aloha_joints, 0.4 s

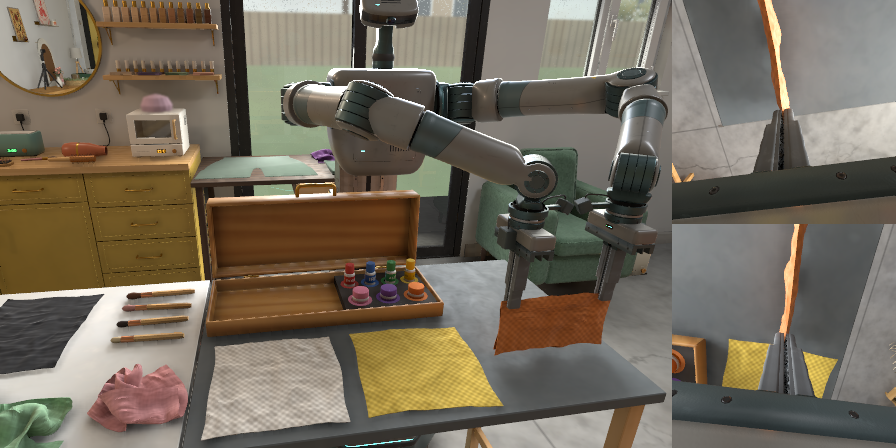R joints 96 -9 -114 61 -72 71 -25, 655 138 137, 0 0 -100, 100 1 0, 2. L joints 103 45 -122 91 -80 67 -48, 651 346 136, 0 0 -100, -100 -1 0, 2. Torso joints 749. Base. Camera 1376 -341 600, -92 15 -36, 16 99 1
[1.805, 0.789, -2.135, 1.583, -1.404, 1.173, -0.845, 0.02, 1.681, -0.153, -1.997, 1.070, -1.252, 1.240, -0.433, 0.02, 0.749, 0.000, 0.000, 0.000]

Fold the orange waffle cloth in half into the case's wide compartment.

[1.832, 0.796, -2.125, 1.592, -1.391, 1.203, -0.846, 0.00, 1.707, -0.146, -1.982, 1.085, -1.240, 1.260, -0.429, 0.00, 0.749, 0.000, 0.000, 0.000]
